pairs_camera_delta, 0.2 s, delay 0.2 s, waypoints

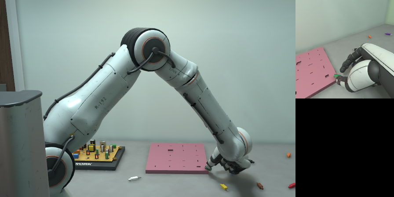R 246 249 1318, -40 60 69, 77 -19 61, 0, tips 29 51 177, 30 88 178, 8 57 91, -14 53 83, -30 54 77. Base. Camera 593, -3 -97 -23

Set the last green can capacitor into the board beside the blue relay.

position x=-3 y=+1 z=+6 grip=+1 thumb thumb_x=+0 thumb_y=+0 thumb_z=+0 index index_x=+0 index_y=-1 index_z=+0 middle middle_x=+0 middle_y=+0 middle_z=+0 ring ring_x=+0 ring_y=+0 ring_z=+0 little little_x=+1 little_y=+0 little_z=+0 | base forward=+0 left=+0 turn_left=+0.0
